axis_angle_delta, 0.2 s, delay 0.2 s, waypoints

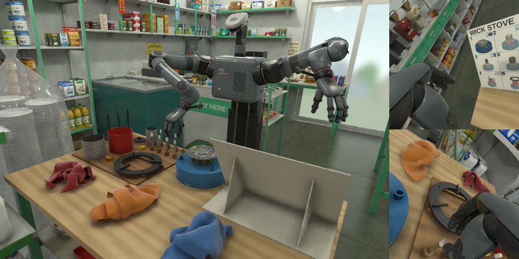R 513 -104 139, 0 0 -100, 94 -35 0, 24, tips 17 27 123, 25 68 125, 6 67 124, -13 40 67. L 398 522 332, 0 0 -100, -70 -71 0, 96, tips 17 13 122, 29 -106 123, 6 -107 125, -18 -107 121. Camera 1417 636 579, -78 -53 -33, -57 82 2

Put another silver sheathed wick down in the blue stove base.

right position: -0.1 -0.2 -0.1; rotation: 0.06 0.93 0.37 0.5; gripper: 2.4; thumb: 0.0 0.0 0.0; index: 0.0 0.0 0.0; middle: 0.0 0.0 0.0; ring: 0.0 0.0 -0.1
left position: 0.0 0.1 0.0; rotation: 0.06 0.00 -1.00 0.6
